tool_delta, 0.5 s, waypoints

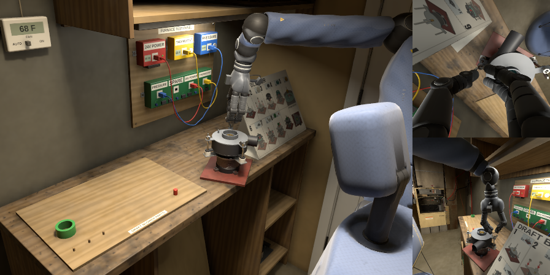R 111 465 1198, -12 99 10, 16 12 -98, 9, tips 0 -16 176, 15 15 178, -15 15 178. Base. Camera 654, 2 42 91, 100 -4 0

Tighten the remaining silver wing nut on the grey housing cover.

R497504500500500400499t500500501i500499500m500500500 B500500500
